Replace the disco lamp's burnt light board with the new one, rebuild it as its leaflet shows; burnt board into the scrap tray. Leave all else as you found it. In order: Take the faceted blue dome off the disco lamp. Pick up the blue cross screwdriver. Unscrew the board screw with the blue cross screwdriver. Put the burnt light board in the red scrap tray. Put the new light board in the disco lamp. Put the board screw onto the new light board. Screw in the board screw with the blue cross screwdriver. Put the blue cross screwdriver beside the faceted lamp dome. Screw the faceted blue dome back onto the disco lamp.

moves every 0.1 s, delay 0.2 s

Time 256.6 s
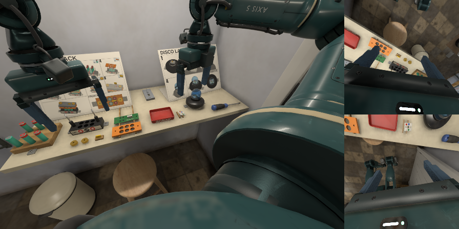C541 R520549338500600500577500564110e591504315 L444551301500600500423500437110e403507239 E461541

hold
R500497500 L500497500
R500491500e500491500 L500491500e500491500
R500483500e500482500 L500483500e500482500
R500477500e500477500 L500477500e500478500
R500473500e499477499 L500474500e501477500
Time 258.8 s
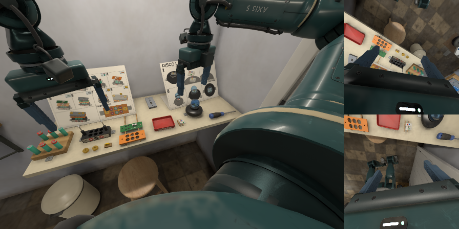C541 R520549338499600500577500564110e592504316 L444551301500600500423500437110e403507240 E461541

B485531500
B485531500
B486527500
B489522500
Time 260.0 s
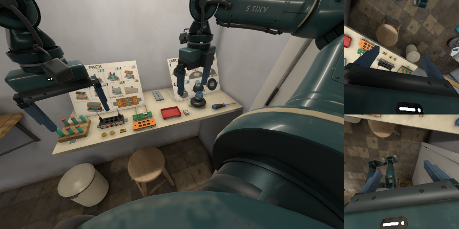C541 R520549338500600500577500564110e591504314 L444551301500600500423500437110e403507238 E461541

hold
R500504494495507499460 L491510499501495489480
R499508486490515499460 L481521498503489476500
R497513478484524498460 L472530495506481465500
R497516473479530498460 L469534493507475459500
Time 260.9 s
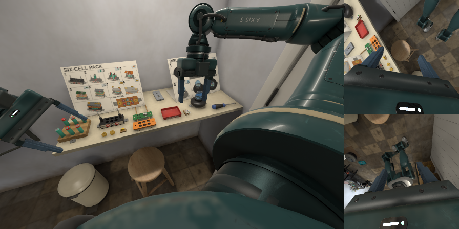C541 R519556326495595468597512520072e592507316 L431566298556580523467546418090e381534214 E461541

R486511476469530500500e514534502 L477499496506467470500
R483509479469528500500 L476495498504468472500
R479507481467526500500 L474491499503469472500
R476506482464525501500 L472489499503468472500
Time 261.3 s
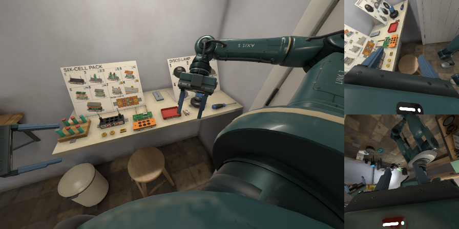C541 R514562314473572437594506466056e597520317 L420569296566542563537554425090e378548186 E461541

R472504485462524501500 L470490499501467472500
R470503488462522500500 L468491499500468472500
R467503490460519500500 L466495499498468472500
R464502492458518499500 L465500498496468471500
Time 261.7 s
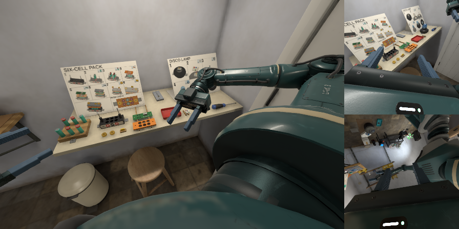C541 R504565307445533423574478437056e600531317 L408565295540516590586529457090e382552170 E461541

R463502493458515498500 L466505495495469472500
R460503493458512497500 L466513491493470472500
R457504492457509495500 L469521488490470472500
R455505491457507494500 L473527485487471473500
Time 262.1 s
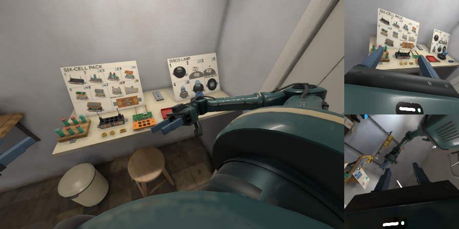C541 R488566303425488435557438446056e599552318 L393565294499512599599485502090e383546165 E461541

R453507488457504492500 L477532482485472473500
R451509484457501489500e467552486 L480534479483473474500
R450510480458498487500e463546486 L485533475481474475500
R449512476458495485500 L489532472479474475500
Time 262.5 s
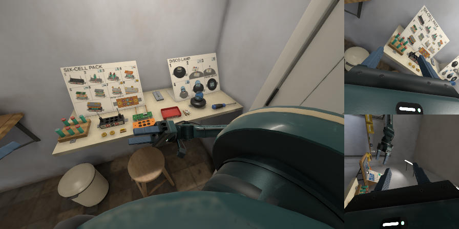C541 R469568299417460461546411493056e588581313 L381576287467537587574452548090e382544167 E461541

R449513472458493483500 L493527469478474476500
R449514468459491481500 L496520468477475477500
R451517463459489479500 L498510467477475476500
R454519460459487476500 L500500468478476476500
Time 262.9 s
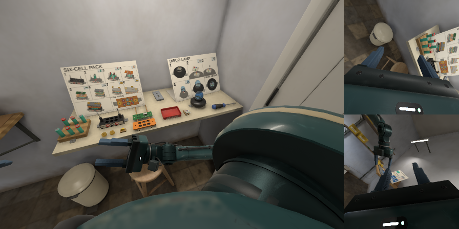C541 R447574288410461481524419553056e571601305 L376590275460573555529453584090e380541172 E461541

R461520460461487475500 L502489472480478476500
R469520463466488475500 L503480478484480477500
R478519471473490479500 L503477485489484481500
R486515479480493483500 L502479491493488485500
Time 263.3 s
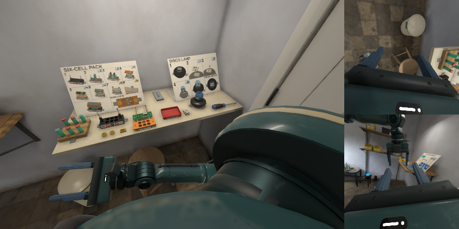C541 R427581270403482481489464593056e551613290 L375591261479597514483482597090e379538178 E461541

R493509489489496490500e490503483 L501487496497493491500
R498503497496499496500e496501492
hold
R500500501 L499500500
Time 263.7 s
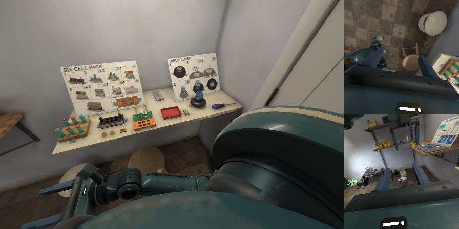C541 R420588260404500473473499596056e542616279 L376582256500600501464500593090e379535181 E461541

hold
hold
B501499499
B502498494
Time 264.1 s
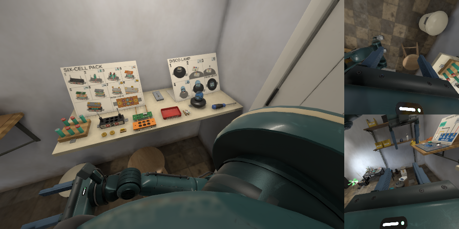C541 R420588260404500473473500596056e542616279 L376582256500600501463500593090e379535181 E461541

B504496486
B507494478
L501500501499500500500 B510492471
B513489463
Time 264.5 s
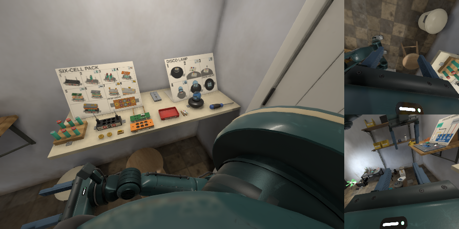C541 R420588260404500473473500596056e542616279 L376582256500600501463499593090e379535179 E461541

B514487456
B516485449
B518483442
B520481437
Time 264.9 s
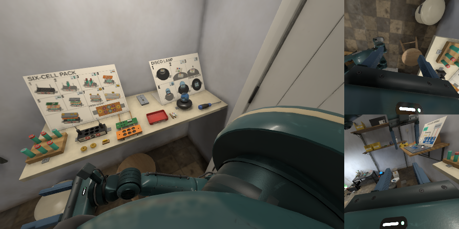C541 R420588260404500473473500596056e541616278 L376582256500600500463500593090e379535178 E461541

B522480432
B523479429
B524477424
B524476422
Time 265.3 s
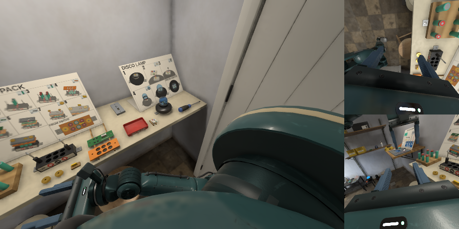C541 R420588260404500473473500596056e540616278 L376582256500600500463500593090e380535176 E461541

B525476420
B525475419
B525475419
B525475419
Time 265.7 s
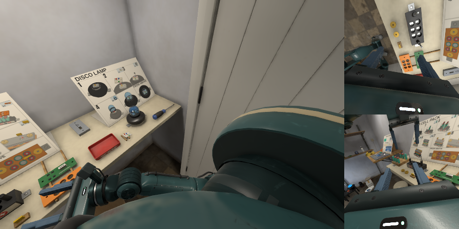C541 R420588260404500473473500596056e540616278 L376582256500600500463500593090e380535175 E461541

B525476420
B525477422
B524478424
B522479429
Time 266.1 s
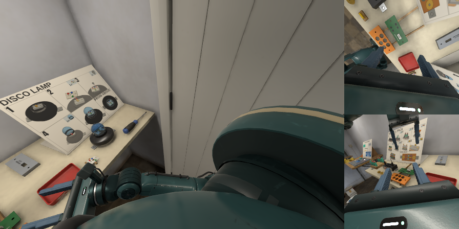C541 R420588260404500473473500596056e540616278 L376582256500600500463500593090e380535175 E461541

B521480433
B520481437
B518483443
B516485450
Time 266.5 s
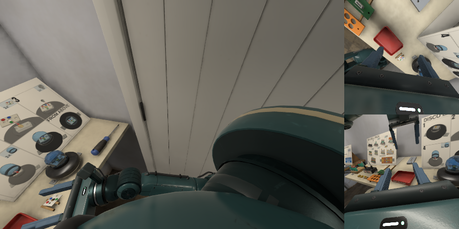C541 R420588260404500473473500596056e541616278 L376582256500600500463500593090e379535177 E461541

B514487456
B512490463
B510492471
B507494478
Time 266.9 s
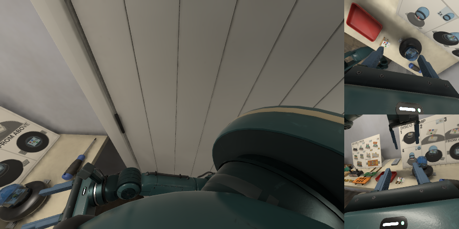C541 R420588260404500473473500596056e541616278 L376582256500600500463500593090e379535179 E461541

B505496486
hold
hold
hold
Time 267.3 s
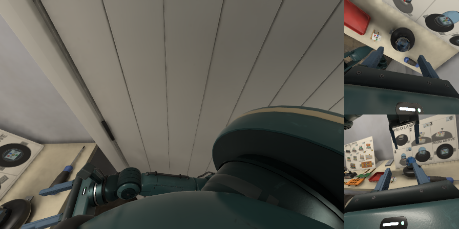C541 R420588260404500473473500596056e542616279 L376582256500600500463500593090e378535181 E461541

hold
hold
hold
hold
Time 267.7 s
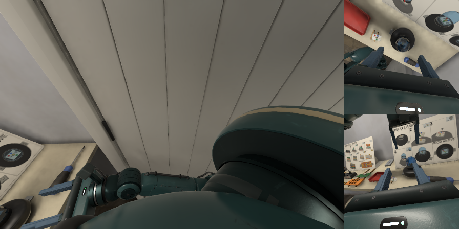C541 R420588260404500473473500596056e542616279 L376582256500600500463500593090e378535181 E461541

E505500
E524500
E553499
E586499
E615498
E636498
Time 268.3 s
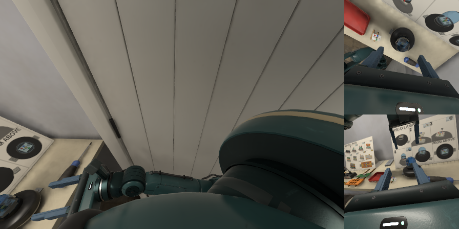C541 R423588267402500482482500598056e547616275 L380582267500600500472500596090e375535192 E466541

E648498
E648498
E639499
E618499
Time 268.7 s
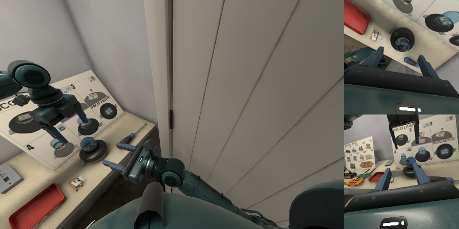C541 R457588302407500536536500593056e567616245 L420582325500600500526500597090e377535263 E497540

E588499
E553499
hold
hold
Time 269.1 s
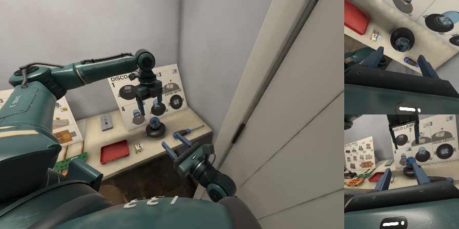C540 R504588314439500579579500561056e568617208 L484583353500600500572500569090e416536323 E528540

hold
hold
hold
hold
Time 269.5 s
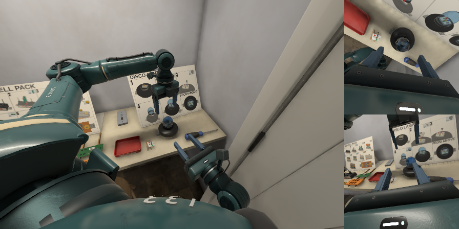C540 R512588314446500584584500554056e566617203 L496583354500600500578500562090e425536330 E533540

L500504500500508500500
L501508500500518500500
L501512500500528500500
L501516500500536499500
L501519500500541499500
